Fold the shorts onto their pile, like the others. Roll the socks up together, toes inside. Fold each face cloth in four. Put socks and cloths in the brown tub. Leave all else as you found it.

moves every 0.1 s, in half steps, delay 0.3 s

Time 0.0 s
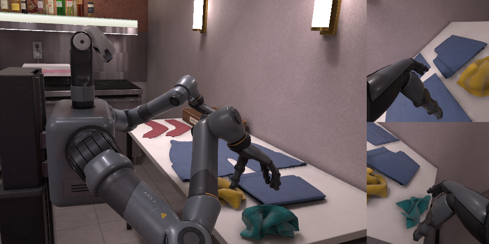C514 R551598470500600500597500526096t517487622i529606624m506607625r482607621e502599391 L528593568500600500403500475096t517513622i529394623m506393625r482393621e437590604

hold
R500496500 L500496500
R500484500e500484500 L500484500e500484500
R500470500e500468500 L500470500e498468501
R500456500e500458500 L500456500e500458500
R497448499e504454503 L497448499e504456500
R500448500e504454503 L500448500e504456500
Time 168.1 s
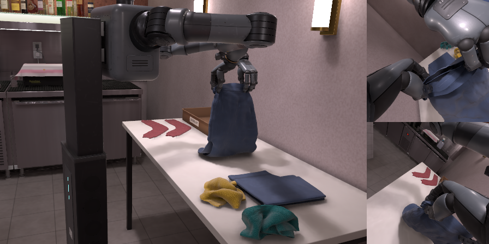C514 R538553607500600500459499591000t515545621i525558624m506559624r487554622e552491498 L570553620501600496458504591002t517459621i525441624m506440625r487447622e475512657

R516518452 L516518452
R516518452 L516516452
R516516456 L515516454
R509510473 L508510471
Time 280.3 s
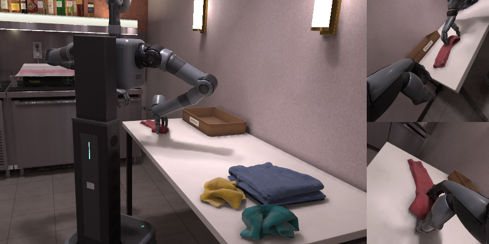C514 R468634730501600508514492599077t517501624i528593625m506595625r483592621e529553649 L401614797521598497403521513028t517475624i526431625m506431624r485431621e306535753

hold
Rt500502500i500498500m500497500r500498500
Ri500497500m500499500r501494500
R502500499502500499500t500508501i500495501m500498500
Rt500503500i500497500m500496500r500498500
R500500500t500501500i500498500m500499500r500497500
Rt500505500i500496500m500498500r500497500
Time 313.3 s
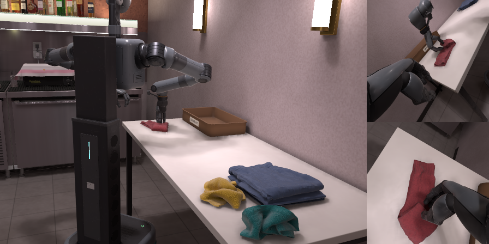C514 R467628753507584447490554584019t517529624i525564624m506564624r486565621e527544697 L401613797521598497403521513028t517475624i526431625m506431624r485431621e306535753

R500504500533500503500
R501504497531500504500t500496500i500504500m500504500r500504500
R499506498531500504500t500497500i500503500m500502500r500502500
R500506500529500504500t500496500i500504500m500504500r500504500
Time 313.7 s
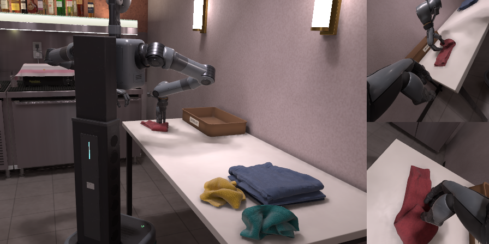C514 R467628754504595469489531594025t517526624i525567624m506567624r486568621e531546686 L401613797521598497403521513028t517475624i526431625m506431624r485431621e306535753

R500508500524500504500t500498500m500502500r500502500
R502508499521500503500t500496500i500504500m500504500r500504500
R500508500521500501500m500503500
R500504500514500502500t500497500
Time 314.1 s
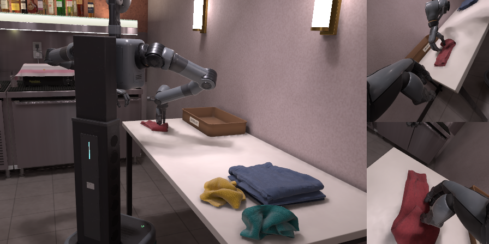C514 R466629754501599489488511599031t517523624i526571624m506570624r485571621e532550675 L401613796521598497403521513028t517475624i526431625m506431624r485431621e306535753

Rt500498500
Rt501498500
hold
R501500502497500499500t501497500i500501500m500501500r500501500
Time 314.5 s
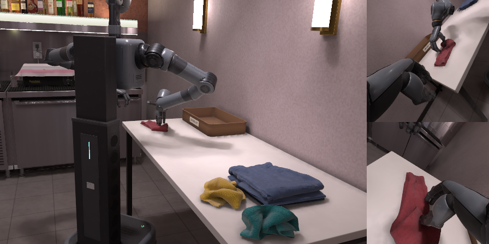C514 R466630755500600504488496599038t516520624i526575624m506574625r485575621e531554668 L401613797521598497403521513028t517475624i526431625m506431624r485431621e306535753

R504490500488504499500
R509480500481510498500t500496500i500502500m500502500r500502500
R509478500477510498500e510470538
R507484496477510498500i500503500m500503500r500503500
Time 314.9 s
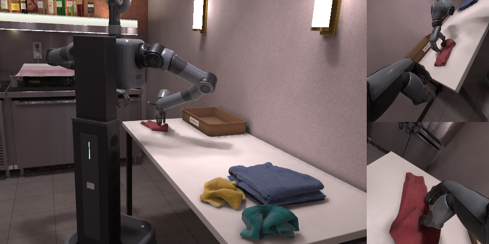C514 R467631755499600505488495599040t517518623i526575624m506575625r485575621e531553668 L401613797521598497403521513028t517475624i526431625m506431624r485431621e306535753

R504490491483508497500t500498500i500503500m500503500r500503500
R503494487490506498500i500503500m500503500r500503500
R501496484496504500500t500496500i500504500m500504500r500505500
R500498482496504500500t500498500i500502500m500502500r500503500
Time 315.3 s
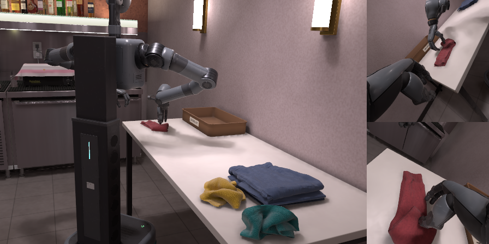C514 R468627754500599489495511599046t517515623i526577624m506577625r485577621e532548675 L401613797521598497403521513028t517475624i526431625m506431624r485431621e306535753

R497498481496504500500t500495500i501505500m500505500r499506500
R497500481496506500500t500498500i500502500m500502500r500502500
R498500483t500494500i501507500m500507500r499506500
R498500483497504499500t500498500i500502500m500502500r500501500
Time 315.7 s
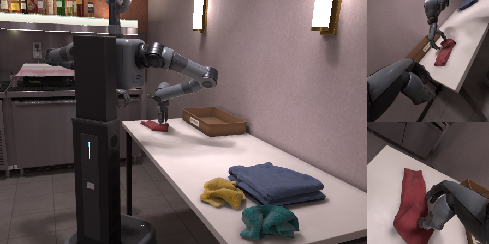C514 R469626750500599484499516599053t517512623i527581624m506581625r484582621e533547675 L401613796521598497403521513028t517475624i526431625m506431624r485431621e306535753

R500500482502504499500t500493500i501506500m500507500r499506500
R501502484506504499500t500498500i500501500m500501500r500501500
R501506484509504500500t500493500i501506500m500506500r499506500
R501508484509504500500t500498500i500502500m500502500r500502500
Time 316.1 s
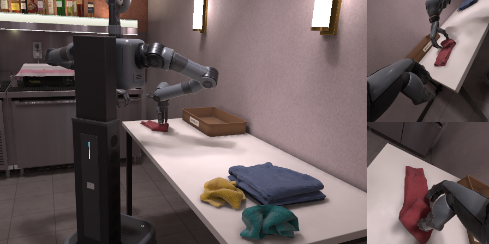C514 R468626747500598481503519598063t517508624i527586624m506587625r484587621e533547673 L401613797521598497403521513028t517475624i526431625m506431624r485431621e306535753

R501510484509504500500t500493500i501507500m500507500r499507500
R500512487509504500500t500498500i500502500m500502500r500502500
R499514489509502500500t500493500i501507500m500507500r499507500
R501514493509502500500t500498500i500502500m500502500r500502500
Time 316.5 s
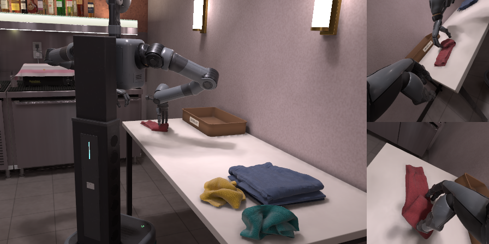C514 R468627743500599487506513599072t517502624i528591624m506591625r483591621e533548668 L401613796521598497403521513028t517475624i526431625m506431624r485431621e306535753

R500516496511502499500t500497500i500504500m500504500r500504500
R498518496514502497500i500500501m500501500r500500499
R499520498517500498500i500500501
R501520497515500499500i500499500m500499500
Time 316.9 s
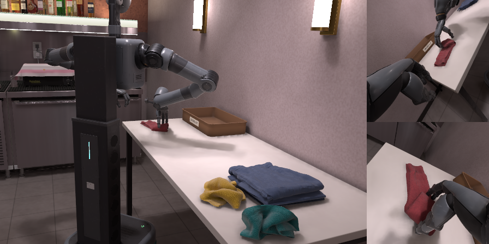C514 R468630741499600494508506599084t517496624i528597625m506597625r483597621e532551663 L401613796521598497403521513028t517475624i526431625m506431624r485431621e306535753

R501512497509500500500t500501500
R499504498r500500501
hold
hold
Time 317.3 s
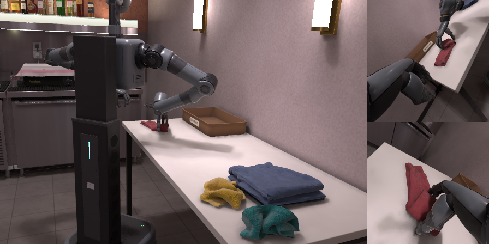C514 R468634741501600505509495600085t517496624i528597625m506598625r483597620e530554659 L401613796521598497403521513028t517475624i526431625m506431624r485431621e306535753

Rt500502500i500497500m500498500r500497500
Rt500503501i500498501m500499500r501494500
R499500498502498499500t500502500i500498500m500498500r500499500e504494503
Rt500504500i500496500m500495500r500496500
Rt500502500i500497500r500496500
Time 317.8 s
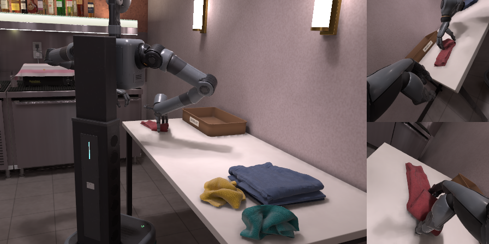C514 R468634741501600506509494599082t517498624i528595625m506596625r483596621e530555658 L401613797521598497403521513028t517475624i526431625m506431624r485431621e306535753

R499500498503500501500t500503500i500496500m500495500r500496500
Rt500503500i500496500m500495500r500496500
R501498497t500506500m500495500r500496500
R501500497500498500500t500504500i500496500m500495500r500496500
